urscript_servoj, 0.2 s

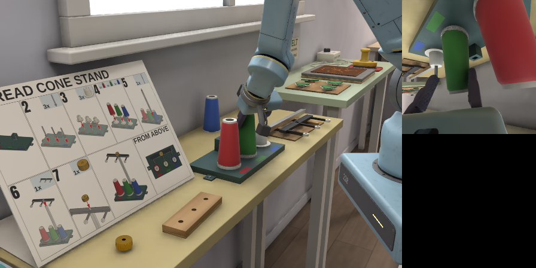R joints -19 35 -45 144 12 -17 45, 406 -190 111, 26 -51 -82, 89 46 0, 60. Torso joints 503. Camera 504 806 420, 0 -95 -32, -100 0 -1
servoj([-0.3401, 0.6051, -0.7825, 2.5055, 0.2114, -0.2982, 0.7786])
rq_move(43)
set_torso([0.503])

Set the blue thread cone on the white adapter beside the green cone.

servoj([-0.4188, 0.5735, -0.8425, 2.5165, 0.2227, -0.2495, 0.7508])
